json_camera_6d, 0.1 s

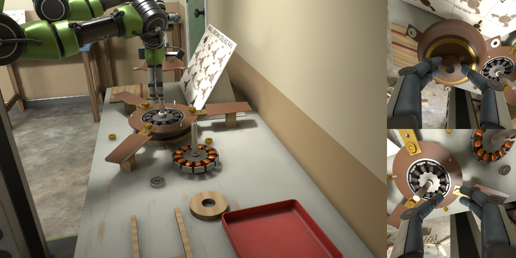R -104 -109 1007, 3 90 43, 0 43 -90, 30, tips 0 -24 146, 12 23 146, -12 22 146. L -119 -282 1256, 2 88 48, 42 43 -80, 33, tips 0 25 145, 12 -25 147, -12 -26 147. Base. Camera 526, -4 -89 -45
{"right": {"position": [-0.104, -0.109, 1.007], "rotation": [0.999, -0.031, -0.016, -0.002, 0.427, -0.904], "gripper": 0.030, "thumb": [0.000, -0.024, 0.146], "index": [0.012, 0.023, 0.146], "middle": [-0.012, 0.022, 0.146]}, "left": {"position": [-0.119, -0.282, 1.256], "rotation": [0.908, -0.220, 0.356, 0.418, 0.431, -0.800], "gripper": 0.033, "thumb": [0.000, 0.025, 0.145], "index": [0.012, -0.025, 0.147], "middle": [-0.012, -0.026, 0.147]}, "base": [0.000, 0.000, 0.000]}

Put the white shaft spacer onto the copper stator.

{"right": {"position": [-0.106, -0.157, 1.051], "rotation": [0.999, -0.031, -0.025, -0.009, 0.432, -0.902], "gripper": 0.030, "thumb": [0.000, -0.024, 0.146], "index": [0.012, 0.023, 0.147], "middle": [-0.012, 0.023, 0.146]}, "left": {"position": [-0.119, -0.283, 1.255], "rotation": [0.908, -0.220, 0.356, 0.418, 0.430, -0.800], "gripper": 0.018, "thumb": [0.000, -0.005, 0.132], "index": [0.012, 0.002, 0.137], "middle": [-0.012, 0.001, 0.136]}, "base": [0.000, 0.000, 0.000]}
